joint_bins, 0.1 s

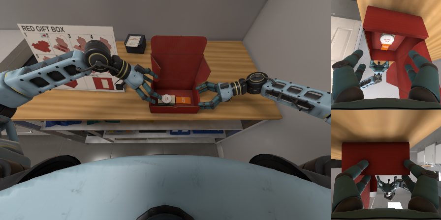R joints 72 75 -97 105 -30 52 -8, 412 -172 910, 0 89 -46, -100 0 0, 74, tips 19 -45 131, 19 45 131, -19 45 131, -19 -44 131. L joints 75 57 -76 124 -85 57 72, 412 46 984, 10 -63 -77, 99 16 0, 96, tips 18 56 131, 19 -56 131, -19 -56 131, -19 54 131. Torso joints 678. Base. Head 0 63. Camera 114 0 1359, 46 0 -89, -1 -100 0

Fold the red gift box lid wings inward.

128 128 128 128 128 128 128 167 128 128 128 128 128 128 128 128 128 128 128 128 129 123 128 122 125 128 132 219 128 128 128 128 128 128 128 128 128 128 128 128 128 128 128 128 128 128
